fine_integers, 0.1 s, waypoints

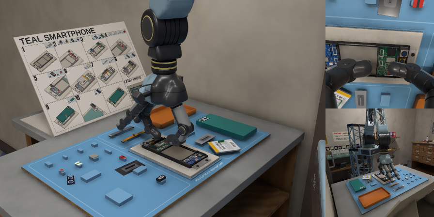R 503 -323 907, 0 0 -100, 93 -36 0, 23, tips 0 -24 158, 30 125 157, 0 23 161, -30 124 157. Camera 226 430 1308, 33 -87 -37, -94 -35 0
50317,-32278,90734,-25860,-17781,-35,2326,0,-2390,15779,3034,12489,15686,0,2266,16104,-3035,12423,15702

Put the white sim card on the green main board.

50616,-31959,91020,-25918,-17795,-97,1605,0,-2090,15779,3034,12488,15702,0,1666,16005,-3034,12452,15676
